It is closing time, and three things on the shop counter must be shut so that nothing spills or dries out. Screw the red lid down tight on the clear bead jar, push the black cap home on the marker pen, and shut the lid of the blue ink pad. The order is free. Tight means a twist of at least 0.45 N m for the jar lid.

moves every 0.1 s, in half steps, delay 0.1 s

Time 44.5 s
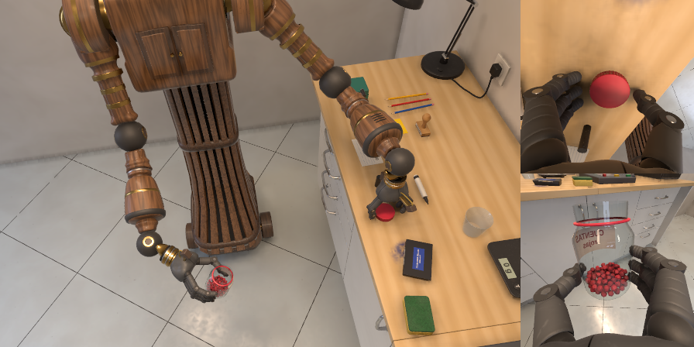C551 R448793382584533457459488410062t500458645i523539647m500539647r477538647e382737482 L578785436500600500408500461077t500549645i523455647m500455646r477455646e543721514

Lt500499500i500499500m500499500r500499500
hold
Lt500497500i500504500m500505500r500504500
Lt500496500i500505500r500505500
Lt500496500i500505500r500505500
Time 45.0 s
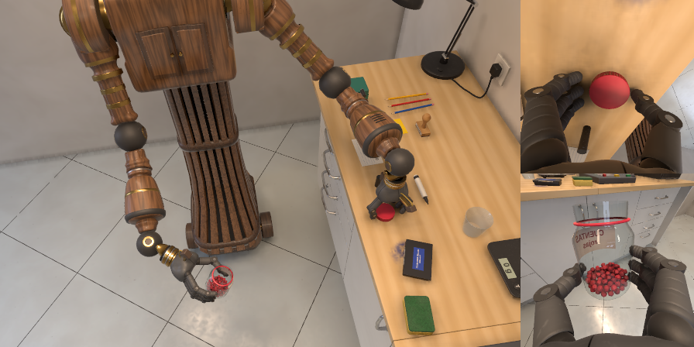C551 R448793382584533457459488410062t500458645i523539647m500539647r477538647e382737482 L578785436500600500408500461070t500545645i523457647m500458646r477457646e543721514

Lt500495500i500505500m500505500r500505500
Li500505500m500505500r500505500
Lt500495500i500505500m500505500r500505500
Lt500495500i500505500m500505500r500505500
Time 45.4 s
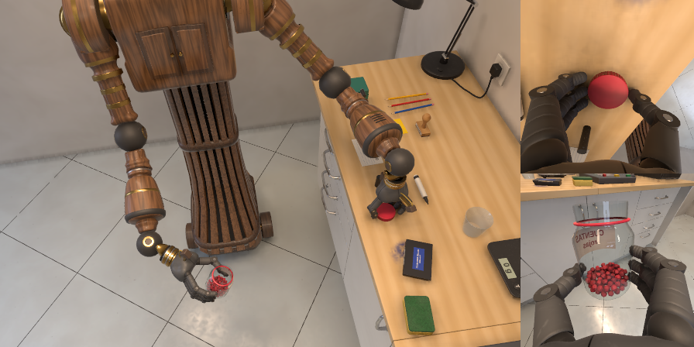C551 R448793382584533457459488410062t500458645i523539647m500539647r477538647e382737482 L578785436500600500408500461060t500541645i523463647m500464646r477463646e543721514

Lt500500499i500505500m500500501r500505500
Lt500501500i500505500r500505500
Li500505500r500505500
Li500505500m500501499r500505500
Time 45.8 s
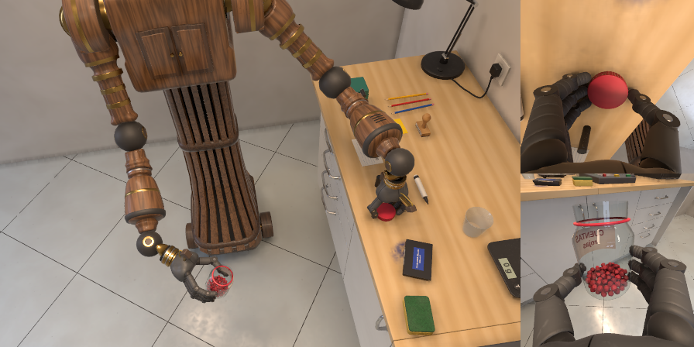C551 R448793382584533457459488410062t500458645i523539647m500539647r477538647e382737482 L578785436500600500408500461060t500540645i523469647m500463647r477469647e543721514

Li500505500r500505500
Li500505500r500505500
Li500505500r500505500
Lt500494499i500503499m500503500r500502499
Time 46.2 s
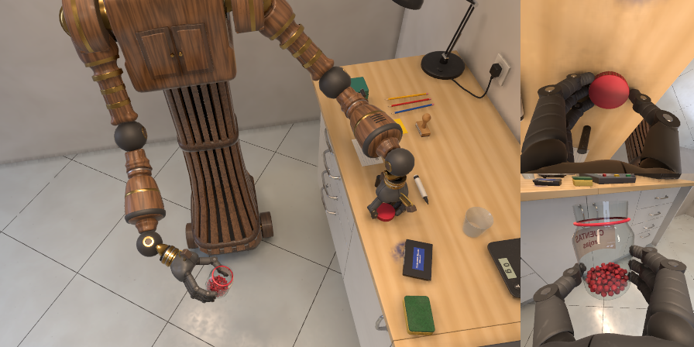C551 R448793382584533457459488410062t500458645i523539647m500539647r477538647e382737482 L578785436500600500408500461060t500542645i523474647m500464646r477474647e543721514

Lt500479496i500508498m500510499r500508498
Lt500467491i500514496m500516498r500514496
Lt500465489i500518495m500517497r500517495
Lt500465489i500520494m500520496r500519495
Li500521493m500520495r500519494
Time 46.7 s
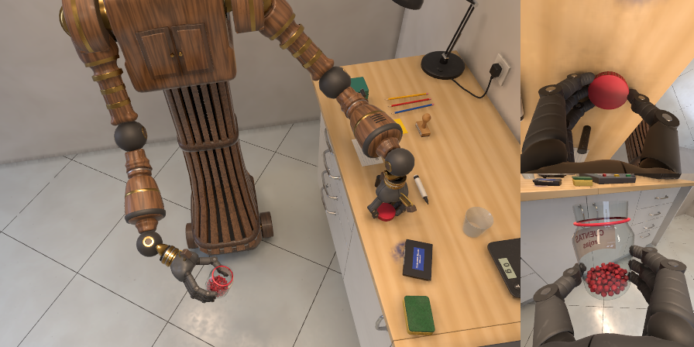C551 R448793382584533457459488410062t500458645i523539647m500539647r477538647e382737482 L578785436500600500408500461054t500538644i523474647m500466647r477475646e543721514

hold
hold
L500486500
L498468501
L486452496497498499500
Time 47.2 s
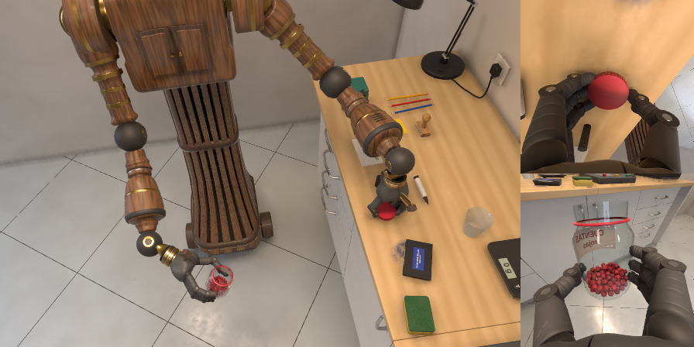C551 R448793382584533457459488410062t500458645i523539647m500539647r477538647e382737482 L578783435500600500408500461054t500538644i523474647m500466646r477475646e543721514

L472444490493496498500
L448448481486492494500
L425456469477488493500
L406470461468484493500
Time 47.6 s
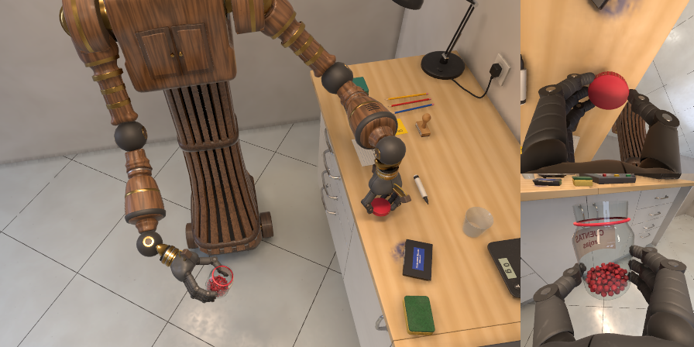C551 R448793382584533457459488410062t500458645i523539647m500539647r477538647e382737482 L570772432504600491410500457054t500538644i523474647m500466646r477475646e545721518

L394482456465482496500
L389488454465482503500
L389488454467482508500
L389488454471484514500
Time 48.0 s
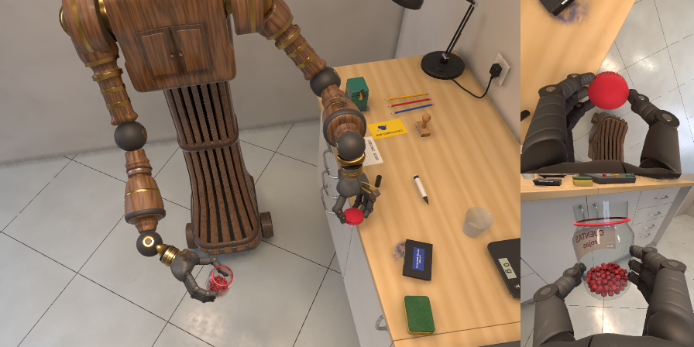C551 R448793382584533457459488410062t500458645i523539647m500539647r477538647e382737482 L547768421508594467416488446054t500538644i523474646m500466646r477475646e537729524

L390488451476486518500
L392488450485486524500
L392488450490488528500
L391488449499488530500
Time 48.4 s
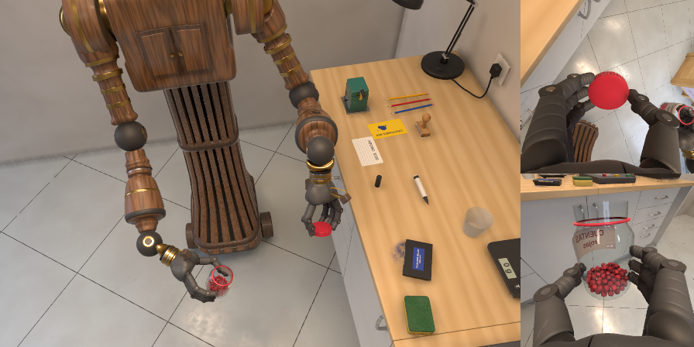C551 R448793382584533457459488410062t500458645i523539647m500539647r477538647e382737482 L522765410499589454427468440054t500538644i523474646m500466646r477475646e519739520

L391486449508488531500
L391486449516488531500
L393486448524486530500
L393486446532484528500
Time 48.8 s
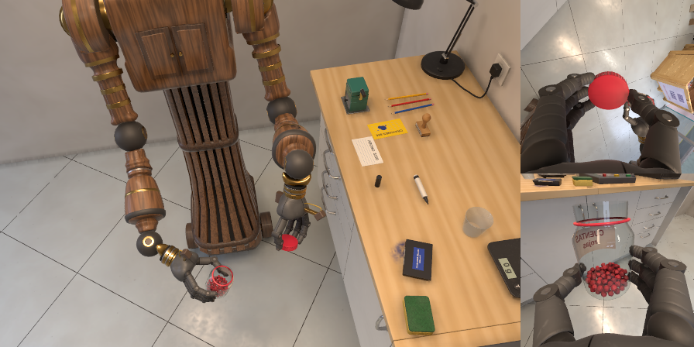C551 R448793382584533457459488410062t500458645i523539647m500539647r477538647e382737482 L498763399482590460442457431054t500538644i523474646m500466646r477475646e501740505

L393488448537484524500
L399494452540486519500
L404502457542486514500
L414512462538486509500
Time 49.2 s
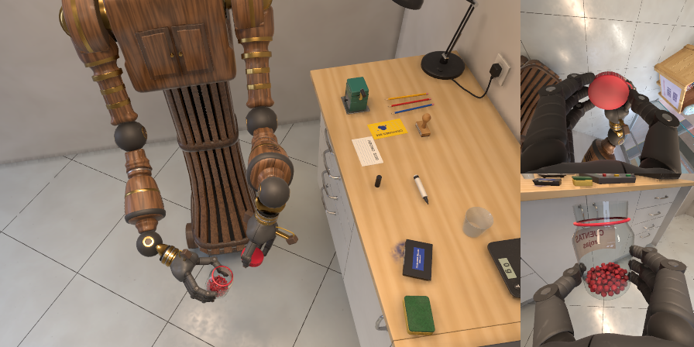C551 R447793382584533457459488410062t500458645i523539647m500539647r477538647e382737482 L474761388470594484457472414054t500538644i523474646m500466646r477475646e485730483

L425520469532488507500
L445524480522490503500
L467520489513494502500
L484512497
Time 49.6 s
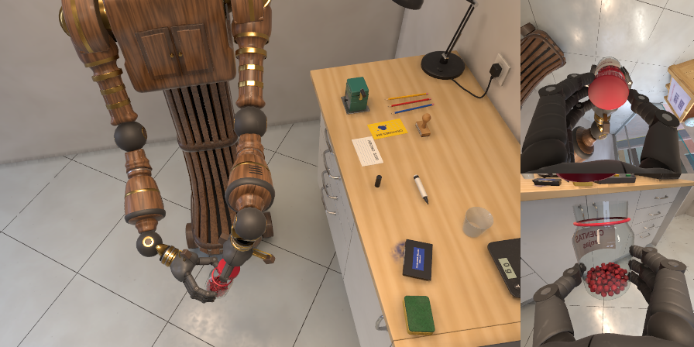C551 R447793382584533457459488410062t500458645i523539647m500539647r477538647e382737482 L459766382467594502466490407054t500538644i523474646m500466646r477475646e478715468

hold
hold
hold
hold
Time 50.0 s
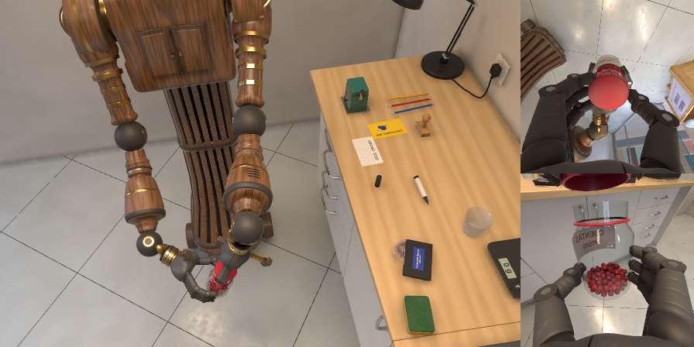C551 R448793382584533457459488410062t500458645i523539647m500539647r477538647e382737482 L458767382467594503466491406054t500538644i523474646m500466646r477475646e477713466

hold
L501500502
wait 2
L497502499
L496508499502500499500
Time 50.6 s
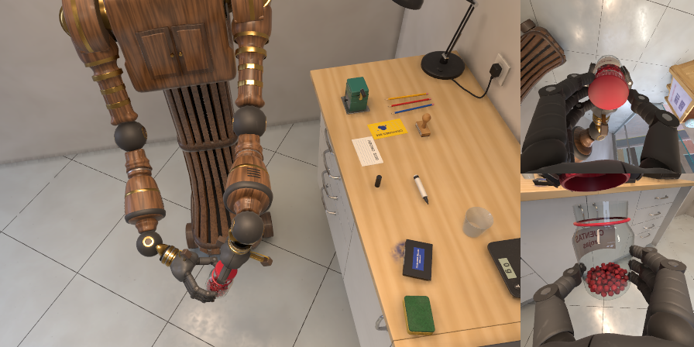C551 R448793382584533457459488410062t500458645i523539647m500539647r477538647e382737482 L458767382467594503466491406054t500538644i523474646m500466646r477475646e478713466

L493512498501500497500
L493516498501500497500
L494514500
L494512500500502500500
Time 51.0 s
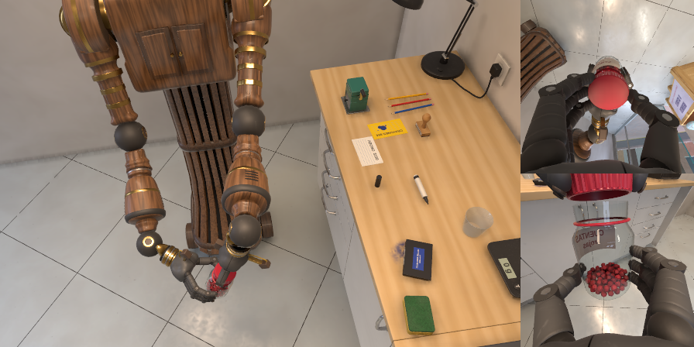C551 R448793382584533457459488410062t500458645i523539647m500539647r477538647e382737482 L457770382468595504466492406054t500538644i523474646m500466646r477475646e477712465

L496510501498508501500
L496508501494514500500
L496508501490522501500
L499508503488532502500
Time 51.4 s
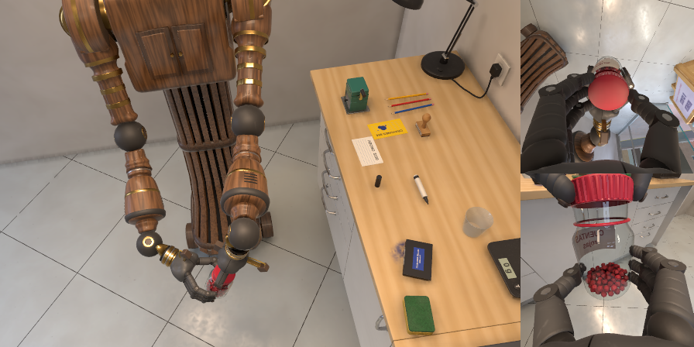C551 R447794382584533457459487410062t500458645i523539647m500539647r477538647e381737482 L456771381468595504461491409053t500538644i523474647m500467646r477476646e477711465

L499508503484546501500
L500502500480560502500
L500502500473576502500
L500500500470586503500
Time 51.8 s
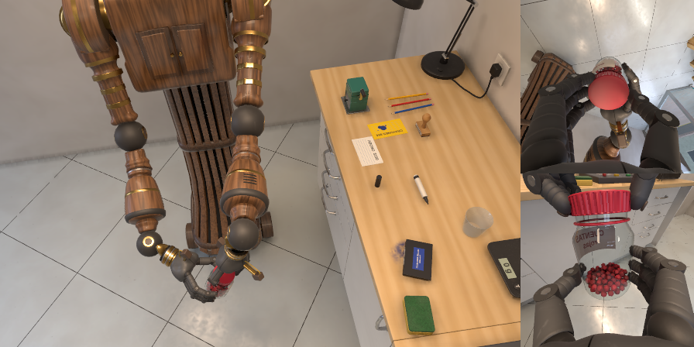C551 R448793382584533457459487410062t500458645i523539647m500539647r477538647e382737482 L456773382468595504433480429053t500538644i523474646m500467646r477476646e477711465

L500500500468590504500
L500500500468592506500
L500502500470592505500
L500500500470592503500
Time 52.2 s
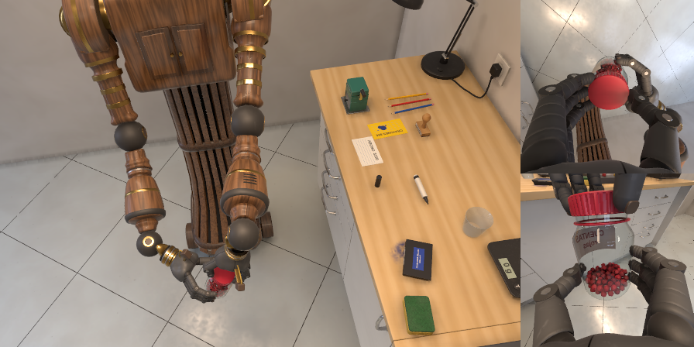C551 R447793382584533457459488410062t500458645i523539647m500539647r477538647e382737483 L456773381468595504406468492053t500538644i523474646m500467646r477476646e477711465

R500498500498498501500 L498500501468592504500
L498500501468592504500
L498500501468592504500
L498500501470592503500
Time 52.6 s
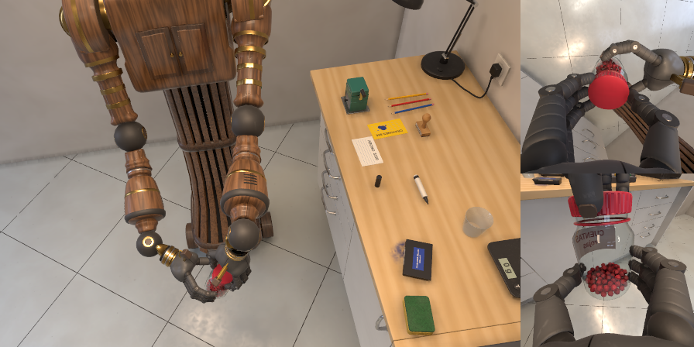C551 R447793382584533458460487409062t500458645i523539647m500539647r477538647e382737482 L456773381468595503426473561053t500538644i523474646m500467646r477476646e477711465

L500500500470592503500
L500500500470592505500
L498500501470592503500
L498500501470592503500
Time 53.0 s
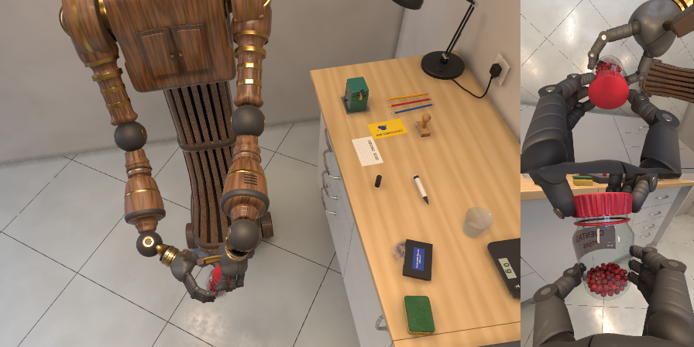C551 R447793382584533458459487409062t500458645i523539647m500539647r477538647e382737482 L456773381467594503485491598053t500538644i523474646m500467646r477476646e477711465

L499500503470592503500
L501498502470592503500
L499500503471592501500
L501500502469592501500
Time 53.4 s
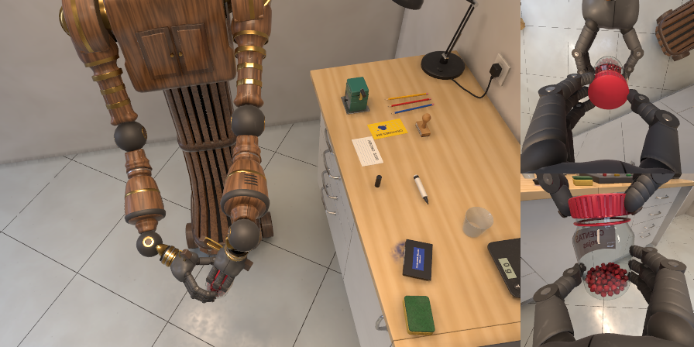C551 R448793382584533458459487409062t500458645i523539647m500539647r477538647e382737482 L456773381466594503551516584053t500538644i523474646m500467646r477476646e477711465

L501500502469592501500
L501500502469592501500
L501500502471588501500
L501500502473582500500m500520494r500517495
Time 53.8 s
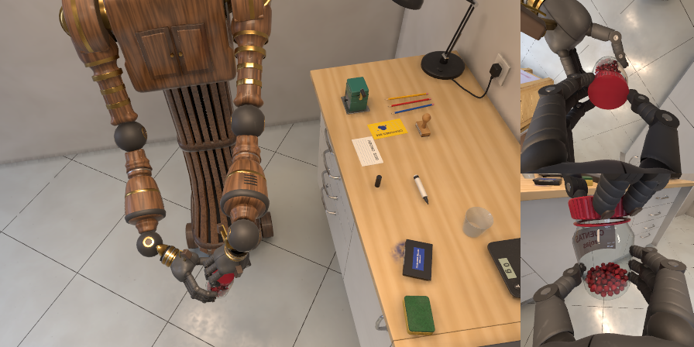C551 R448793382584533458459487409062t500458645i523539647m500539647r477538647e382737482 L455773381466594504591532527053t500538644i523474646m500467646r477476646e477711464

L501500502477570501500
R498498501500500500500 L501500502479560500500
R499498503 L501500502481554500500
L501500502483548499500
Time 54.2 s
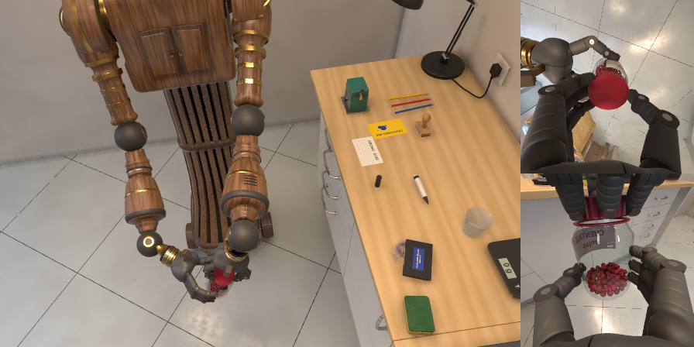C551 R448793382584533457459487410062t500458645i523539646m500538646r477538647e382737482 L455773381466594504590533471053t500538644i523474646m500467646r477476646e477710464

L500500500485538500500
L500500500489526499500
L500500500493516498500
hold
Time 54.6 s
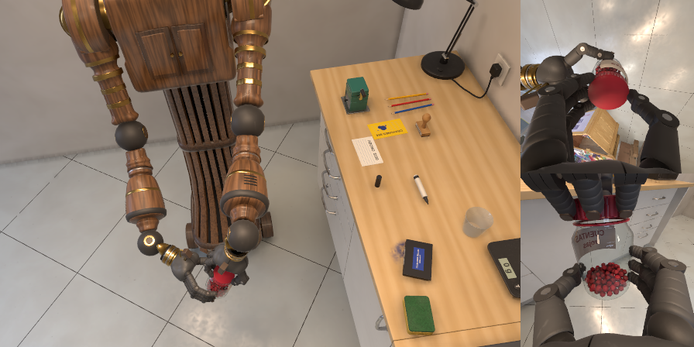C551 R448793382583533456458486410062t500458645i523538646m500538646r477538647e382737483 L455773381467594504578530446053t500538644i523473646m500467646r477476646e477710464

hold
hold
hold
Lt500479496i500513497m500512498r500510498
